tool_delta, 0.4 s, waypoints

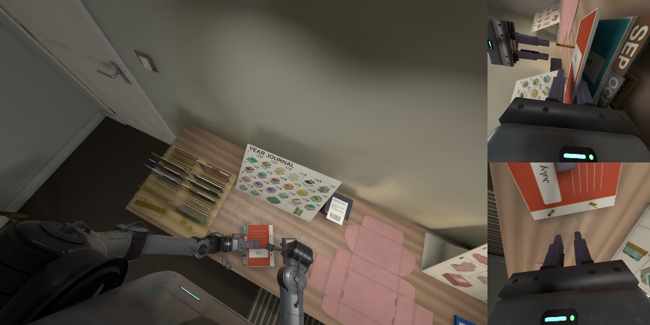R 177 882 -58, -4 100 0, 1 0 100, 24. L 60 930 -40, 98 19 -2, -19 98 0, 20. Base. Head 29 68. Camera 982, 0 93 37, 100 0 0

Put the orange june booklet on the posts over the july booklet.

L500502489 B500500500
